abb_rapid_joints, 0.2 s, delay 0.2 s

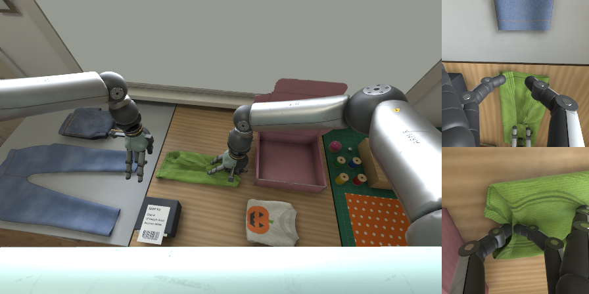R joints 75 17 -111 87 -61 -13 79, 475 -47 17, 1 6 -100, 16 98 6, 0, tips 0 -13 143, 23 89 140, 0 5 142, -23 86 141. L joints 85 44 -110 94 -69 -3 -52, 504 279 92, -6 2 -100, 98 -20 -6, 28, tips 0 23 145, 23 -100 131, 0 -22 147, -23 -102 129. Torso joints 796. Base. Head 0 57. Camera 125 1 748, 54 0 -84, 0 -100 0
T_ROB_R: MoveAbsJ [75.2,16.7,-110.9,87.4,-60.8,-12.8,79.1], vmax, fine, tool0;
T_ROB_R: g_MoveTo 0.0;
T_ROB_R: Set_thumb [0.0,-12.9,142.7];
T_ROB_R: Set_index [23.0,89.5,139.7];
T_ROB_R: Set_middle [0.0,4.5,142.2];
T_ROB_R: Set_ring [-23.0,86.0,140.9];
T_ROB_L: MoveAbsJ [85.4,44.2,-110.4,93.9,-69.5,-3.0,-52.4], vmax, fine, tool0;
T_ROB_L: g_MoveTo 27.7;
T_ROB_L: Set_thumb [0.0,23.5,144.9];
T_ROB_L: Set_index [23.0,-100.4,131.1];
T_ROB_L: Set_middle [0.0,-22.0,146.6];
T_ROB_L: Set_ring [-23.0,-102.2,129.2];
Set_torso [795.5];
Set_base [0.0,0.0,0.0];
Set_head [-0.1,57.2];

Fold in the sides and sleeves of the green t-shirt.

T_ROB_R: MoveAbsJ [74.8,16.4,-110.9,86.8,-60.5,-12.7,78.9], vmax, fine, tool0;
T_ROB_R: Set_thumb [0.0,0.1,137.7];
T_ROB_R: Set_index [23.0,88.5,139.8];
T_ROB_R: Set_middle [0.0,-9.5,135.2];
T_ROB_R: Set_ring [-23.0,78.0,145.1];
T_ROB_L: MoveAbsJ [85.4,44.2,-110.4,93.8,-69.5,-2.9,-52.4], vmax, fine, tool0;
T_ROB_L: g_MoveTo 27.9;
T_ROB_L: Set_thumb [0.0,23.6,144.8];
T_ROB_L: Set_index [23.0,-102.8,128.9];
T_ROB_L: Set_middle [0.0,-21.5,146.5];
T_ROB_L: Set_ring [-23.0,-102.5,129.0];
Set_base [0.1,0.0,0.0];
